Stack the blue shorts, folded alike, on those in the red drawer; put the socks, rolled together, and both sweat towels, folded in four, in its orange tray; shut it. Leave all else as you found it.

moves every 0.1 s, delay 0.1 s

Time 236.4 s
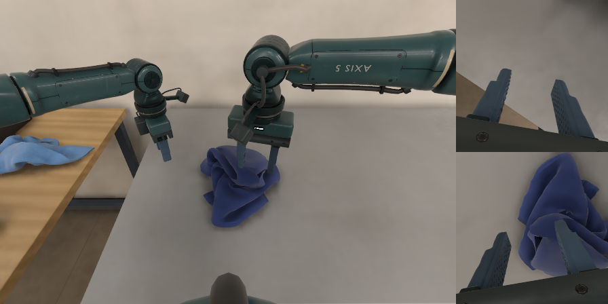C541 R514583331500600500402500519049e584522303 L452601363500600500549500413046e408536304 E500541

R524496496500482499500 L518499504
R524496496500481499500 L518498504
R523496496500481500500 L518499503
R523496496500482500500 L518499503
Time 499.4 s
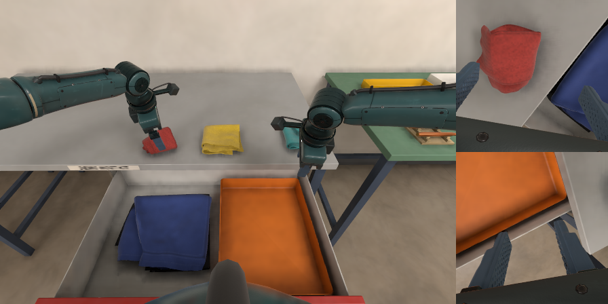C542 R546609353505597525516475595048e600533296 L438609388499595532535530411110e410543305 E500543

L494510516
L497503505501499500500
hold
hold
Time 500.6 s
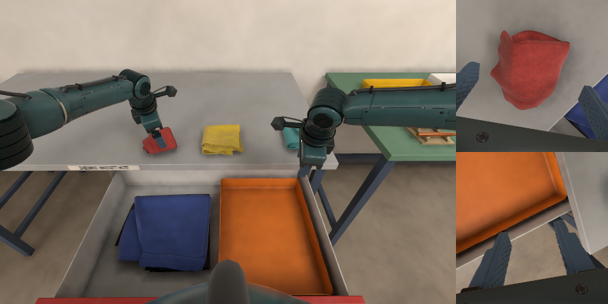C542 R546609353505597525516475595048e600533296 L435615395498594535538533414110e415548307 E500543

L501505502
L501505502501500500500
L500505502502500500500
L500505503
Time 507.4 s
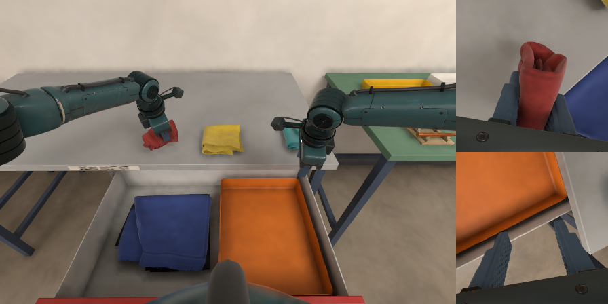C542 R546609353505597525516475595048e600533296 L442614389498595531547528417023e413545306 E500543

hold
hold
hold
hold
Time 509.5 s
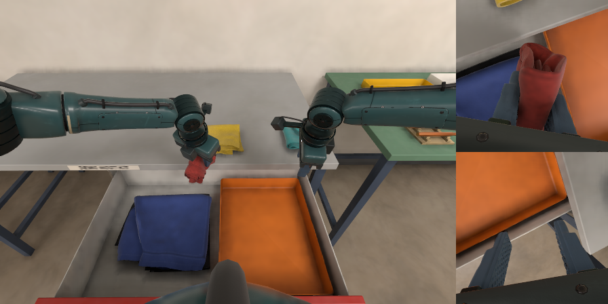C543 R546609353505597525516475595048e600533296 L480617361505595531588510454023e416542307 E500543

L536522485499485493500
L534524487499486493500
L530526490499486492500
L526527493500485492500
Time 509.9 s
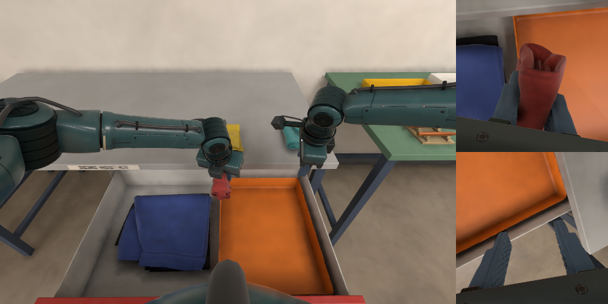C543 R546609353505597525516475595048e600533296 L495628356509595531597499475023e426551309 E500543

L520527497500488493500e518518499
L516528499500491494500
L513530501501493495500
L511533502502495496500
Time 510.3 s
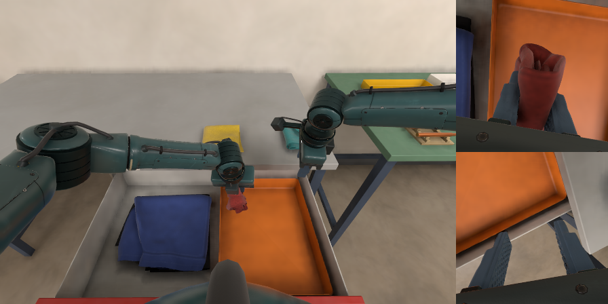C542 R546610353505597525516475595048e600533296 L502642355512593534599490490023e434561308 E500543

L509532503502495496500
L508531502502495496500
L505528503502496497500
L502526503501497498500e512514494
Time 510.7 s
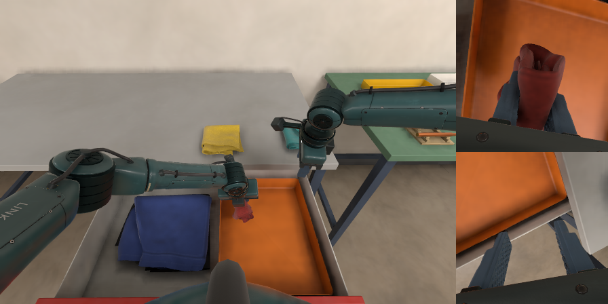C543 R546610353505597525516475595048e600533296 L506656356515592537599486497023e439571305 E500543

L502522503
L501520503
L501518504
L500516504
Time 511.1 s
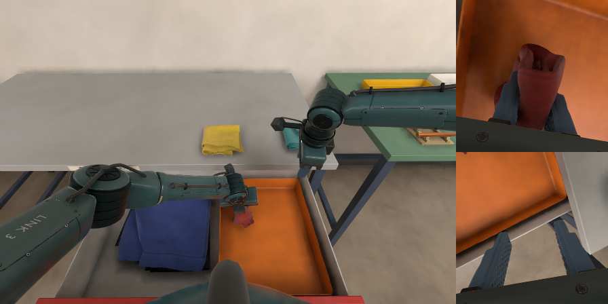C543 R546610353505597525516475595048e600533296 L506665358515592537599485498023e445577302 E500543

L500509502
hold
hold
hold
L500501501
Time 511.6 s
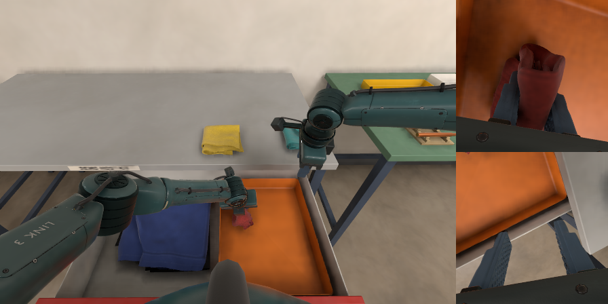C543 R546610353505597525516475595048e600533296 L506668358515591538599485498023e446578301 E500543

L500503501
L500505500500499499500
L500506500
L500506500
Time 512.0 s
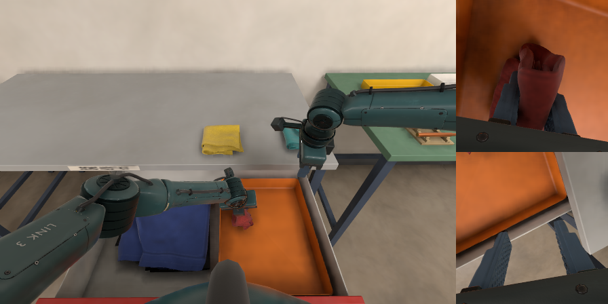C543 R546610353505597525516475595048e600533296 L506670359515591538599484498023e447579300 E500543

L500505501501500500500
L500505501
L500505500
L500505500
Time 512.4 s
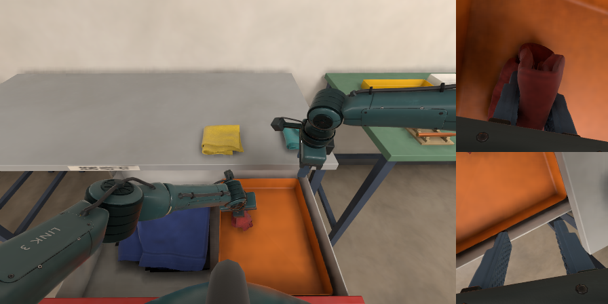C542 R546610353505597525516475595048e600533296 L506672359515591539599484498023e449581299 E500543

L500505500
hold
hold
hold
L500500500500500501532
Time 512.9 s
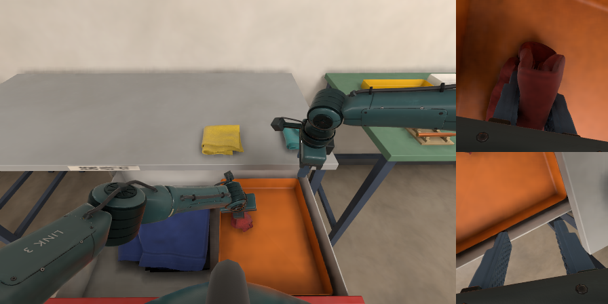C542 R546610353505597525516475595048e600533296 L506673359515591538599484498023e450582298 E500543

L499500500499500501500
hold
hold
hold
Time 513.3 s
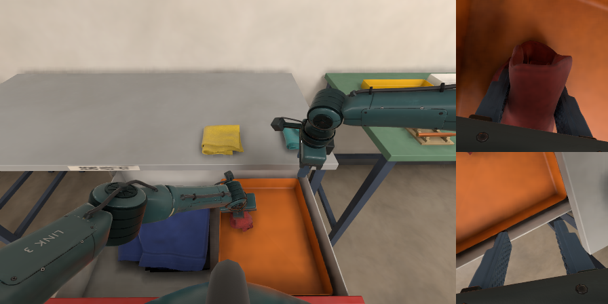C543 R546610353505597525516475595048e600533296 L506673359515591538599485498052e450582298 E500543

hold
hold
L501499500500500500533
L501497499
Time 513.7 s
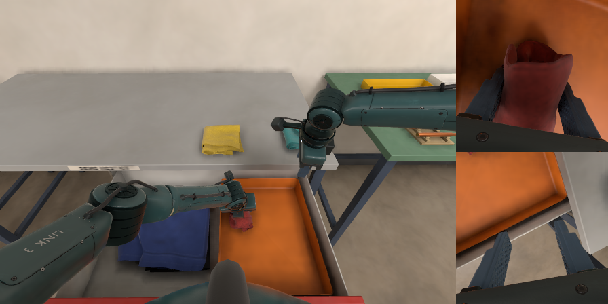C543 R546610353505597525516475595048e600533296 L506673359515591538599485498057e450581298 E500543

hold
hold
hold
hold
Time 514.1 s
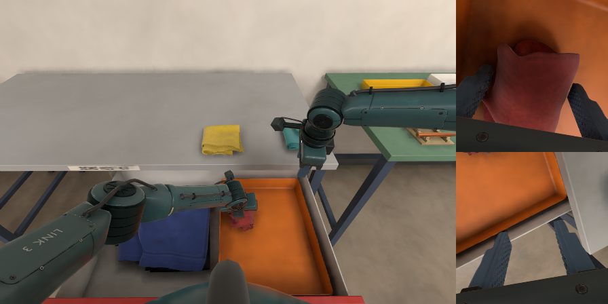C543 R546610353505597525516475595048e600533296 L506672359515591538599485498088e449581299 E500543

hold
hold
L500494496
L500487491
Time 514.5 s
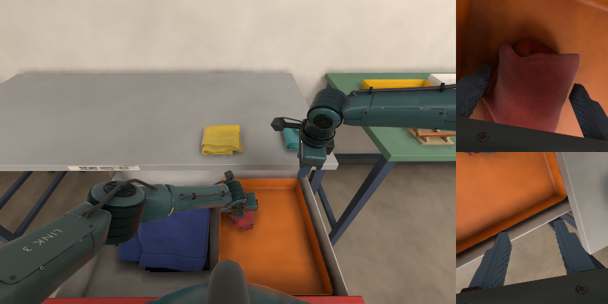C543 R546610353505597525516475595048e600533296 L506671358515591538599485498088e448580299 E500543

L499483491e484487510
L498482492e485485510
L497480493
L497477495
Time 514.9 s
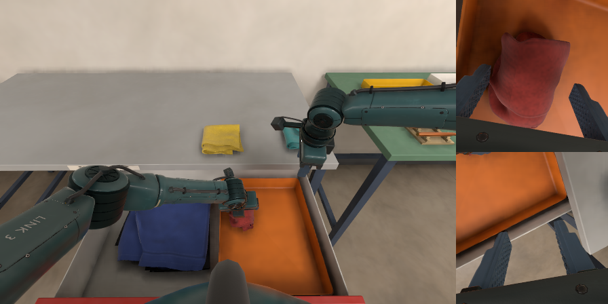C543 R546609353505597525516475595048e600533296 L505663354515591538599485498088e441574303 E500543

L496475497500500501500
L495473499
L492470500500500502500
L488466501500500503500e485476507
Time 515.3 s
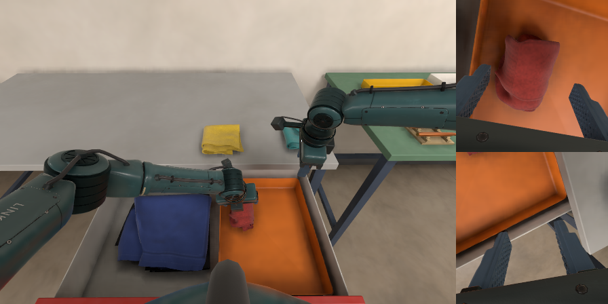C543 R546609353505597525516475595048e600533296 L503650353513591538599486498088e434567306 E500543

L484462502499500503500e483472507
L481460502499499503500e480473505
L480461502499499503500e479474503
L480464503499500503500
